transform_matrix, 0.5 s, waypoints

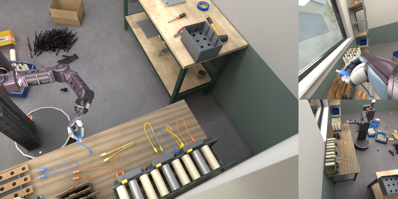R 333 -607 1216, -4 -84 -53, -100 5 0, 10, tips 13 27 105, 20 50 106, 5 50 105, -8 36 47, -18 35 43. Base. Camera 395 -1036 2232, 29 39 -87, 88 -47 8
matrix: -0.028 -0.999 -0.045 0.333 -0.534 0.053 -0.844 -0.607 0.845 0.000 -0.535 1.216; gripper: 0.010; thumb: 0.013 0.027 0.105; index: 0.020 0.050 0.106; middle: 0.005 0.050 0.105; ring: -0.008 0.036 0.047; little: -0.018 0.035 0.043
base: 0.000 0.000 0.000

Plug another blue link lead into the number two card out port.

matrix: -0.029 -0.999 -0.044 0.334 -0.534 0.053 -0.844 -0.589 0.845 -0.001 -0.535 1.216; gripper: 0.000; thumb: 0.014 0.042 0.100; index: 0.018 0.042 0.102; middle: 0.005 0.044 0.102
